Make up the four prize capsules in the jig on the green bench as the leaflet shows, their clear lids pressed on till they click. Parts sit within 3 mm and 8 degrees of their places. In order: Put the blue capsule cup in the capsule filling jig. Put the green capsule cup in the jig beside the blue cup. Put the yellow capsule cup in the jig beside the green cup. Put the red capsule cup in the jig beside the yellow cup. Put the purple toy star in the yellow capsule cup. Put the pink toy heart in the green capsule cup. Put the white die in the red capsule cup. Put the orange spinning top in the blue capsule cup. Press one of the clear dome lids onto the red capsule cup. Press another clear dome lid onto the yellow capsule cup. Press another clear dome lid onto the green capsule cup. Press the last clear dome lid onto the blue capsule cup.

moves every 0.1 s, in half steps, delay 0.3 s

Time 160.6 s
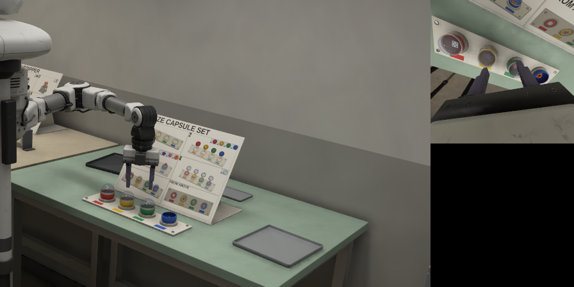C515 R450664711500600500600499502060e387608772

R410502592501488502500
R412502595498486501500
R415500599498486501500
R420500602501486502500e375512475
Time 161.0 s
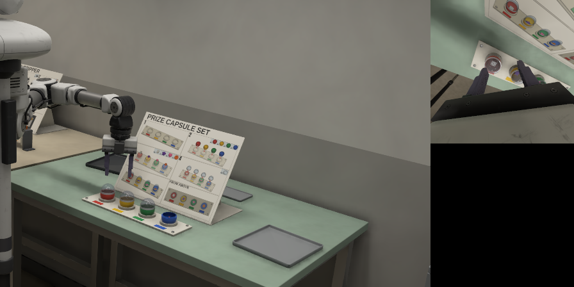C515 R428663733500600500599500511063e349609779

R426500606501486502500e391514469
R435502611501484502500
R444502616501484502500
R461502621501486502500
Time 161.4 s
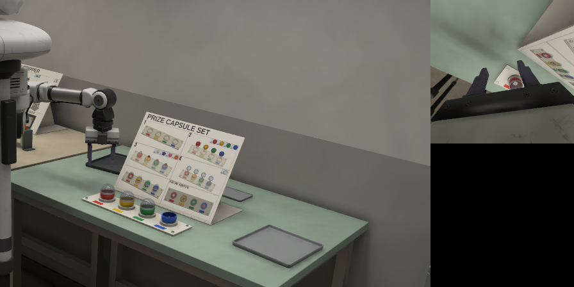C515 R410663755500600499598500522063e321612773

R480500626501486502500
R506500626501484502500
R529500623502486499500
R555500614502486499500e579502532
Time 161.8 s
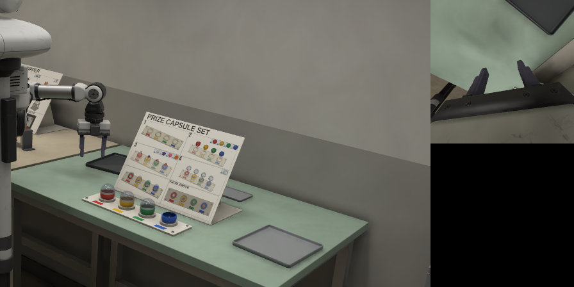C515 R402663778500600500595500531063e312612769

R575502607501486502500
R592502593503488500500
R602502583503490500500
R603508571503490500500
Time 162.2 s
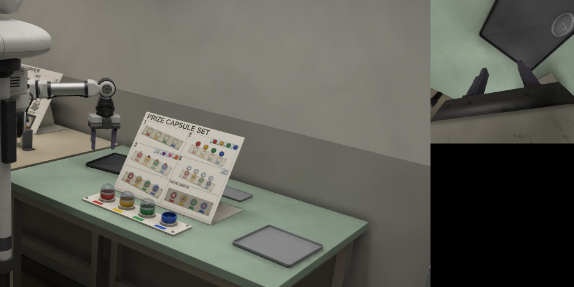C515 R409663804500600499591500542063e321612773

R601518560503492500500
R582534542504494499500
R558544525504494499500
R534538514
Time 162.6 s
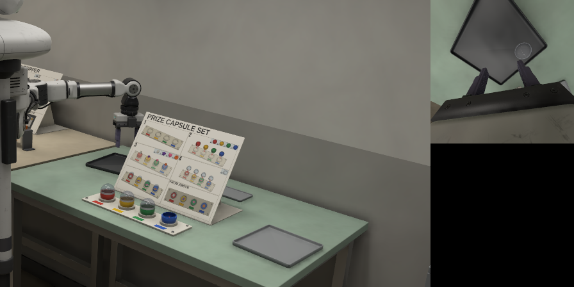C515 R430664822499600499587501549063e347611779

R517528505
R507516499
hold
hold
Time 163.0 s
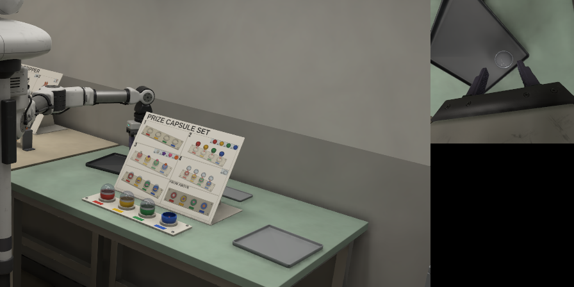C515 R440672827500600500586500552063e364615778

hold
R501516502
R503532500
R503540500
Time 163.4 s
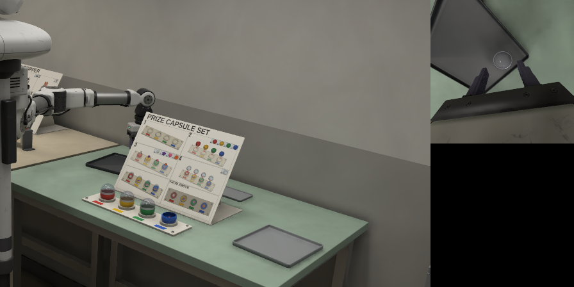C515 R441674827500600500586500552063e364616778

R503540500
R500530500
R500516500
hold
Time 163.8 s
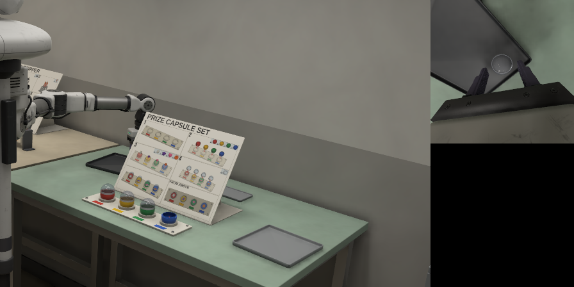C515 R441680827500600500586500552063e365618778

hold
R500500500500500500476
hold
hold
hold
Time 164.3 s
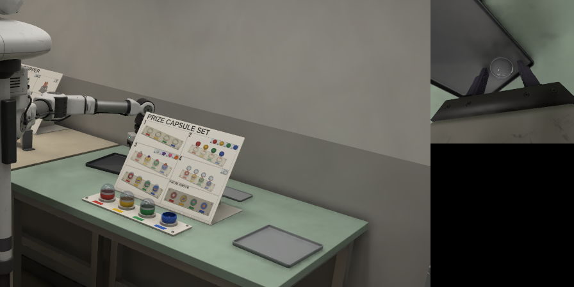C515 R441684827500600500586500552063e365620778

hold
hold
hold
hold
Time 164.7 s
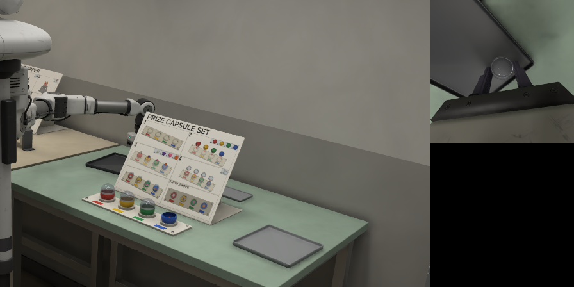C515 R441684827500600500586500552044e365620778

R499480498
R495458497
R482436494
R467426488
R438430473497504500500
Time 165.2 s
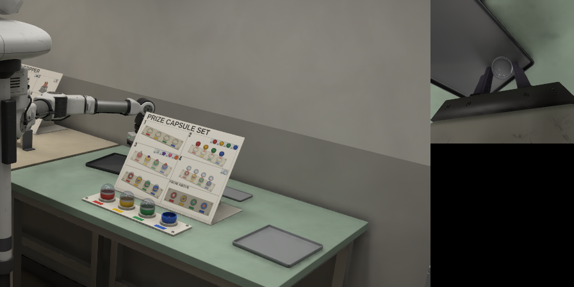C515 R441681827500600501586500552043e364618778

R412444457497506500500e392480499
R400466442498508501500e381494492
R402486425498508501500
R413498411497508500500
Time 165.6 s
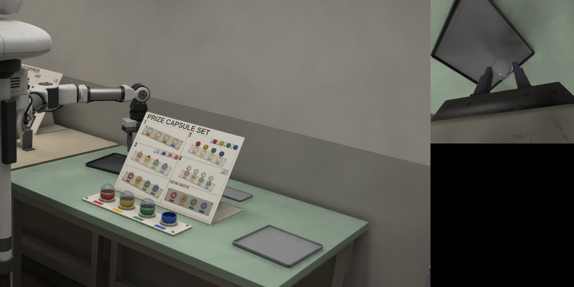C515 R431666822500600500587500550043e347611779

R427500399497510500500
R449502388498512501500
R468502380498512501500
R493500375498512501500
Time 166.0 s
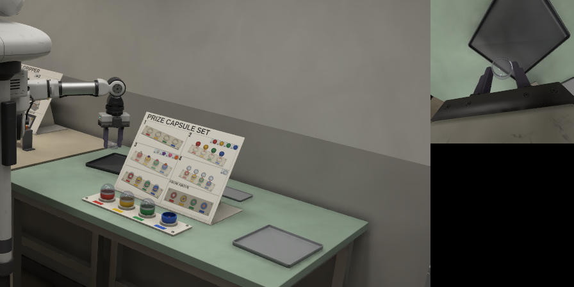C515 R411663805500600501590499545043e323612774

R510500374497512500500e496506498
R527502376497512500500e520506509
R541502378497514500500e548500518
R552502382498514501500e570500526
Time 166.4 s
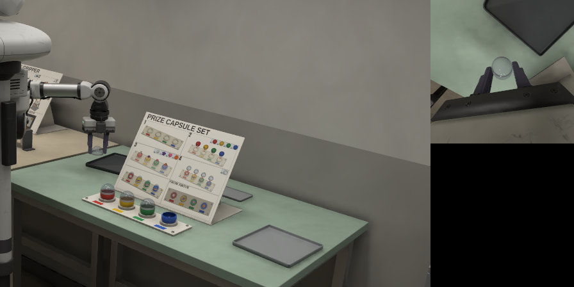C515 R405663779500600501593500536043e315612771

R558500387498514501500e586498528
R566500391499514498500
R570502393499512498500
R576500396499512498500
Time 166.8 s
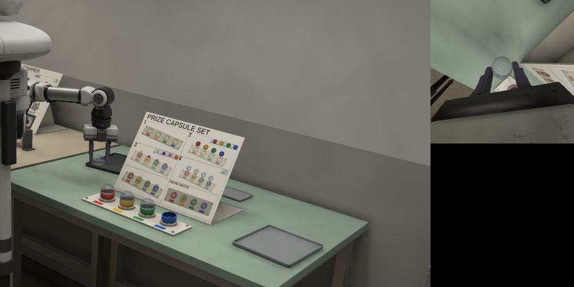C515 R412663756499600501596500528043e324612774

R579500401500514500500
R583500405500512500500
R584500407499512498500
R588500409499512498500e630500470
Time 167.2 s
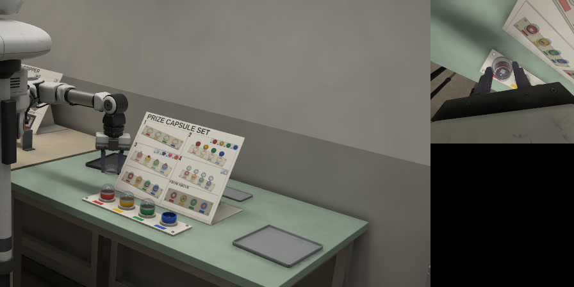C515 R429663730500600500599500517043e357608778

R591500412499512498500e627506460
R595500417499510498500
R596502421499510498500
R595506427500508500500
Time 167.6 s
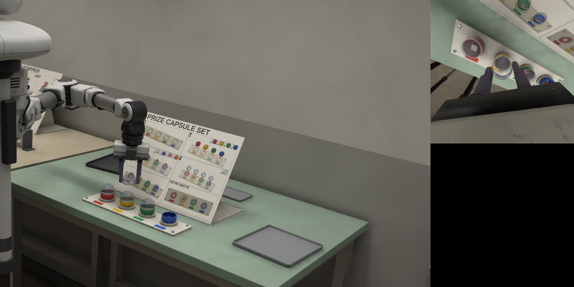C515 R446663713499600500600500509043e380608774

R588512434502506499500
R574520449500506497500
R557526465
R533528484499502498500
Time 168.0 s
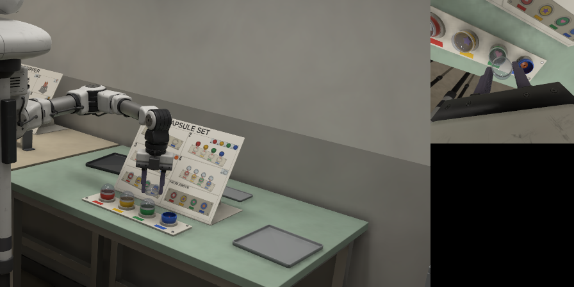C515 R469664693499600500600501502043e410608758

R516526495
R504514499
hold
hold
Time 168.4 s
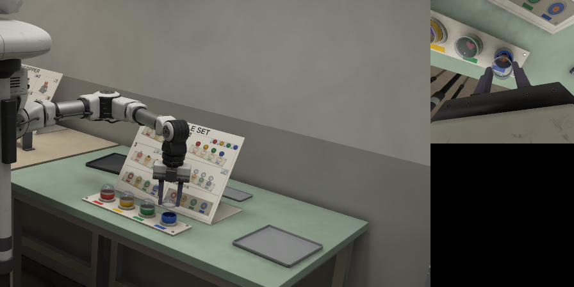C515 R478669686499600500600501499043e416610752

hold
hold
R500502500500502500504
hold
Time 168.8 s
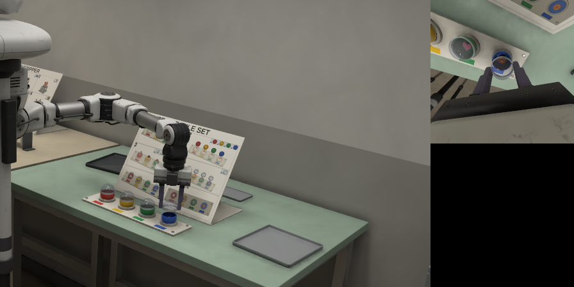C515 R479671686500600500600500499046e417611752

hold
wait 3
R500514500
R498526501
R498522501
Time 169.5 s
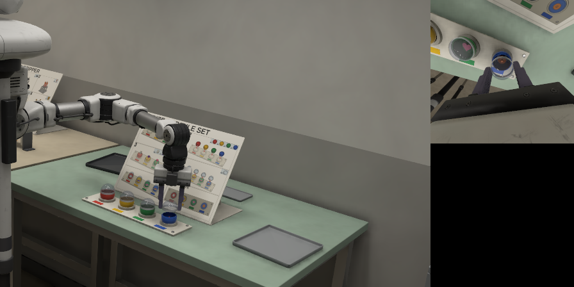C515 R479671686500600500600500498047e417611752

R500510500
R500504500
hold
hold
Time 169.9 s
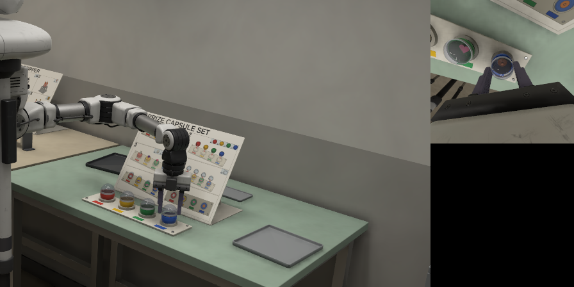C515 R479675686500600500600500498047e417613752

hold
hold
hold
R501500502
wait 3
R500502500
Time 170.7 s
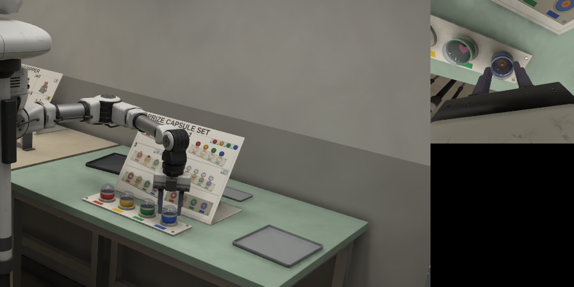C515 R479675686500600500600500498047e417613752

hold
R500504500
hold
hold
hold
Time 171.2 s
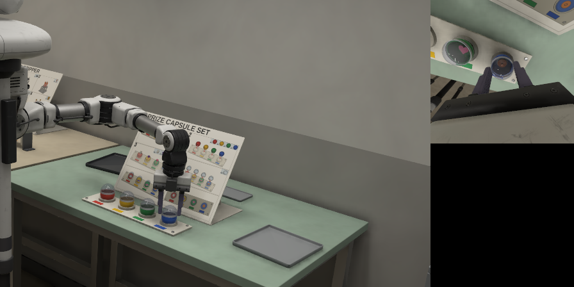C515 R479676686500600500600500498047e417613752

R500502500
R500504500
R500506500
R500508500
R500512500
R500516500
R498518501
R498522501
hold
R500518500501500502490
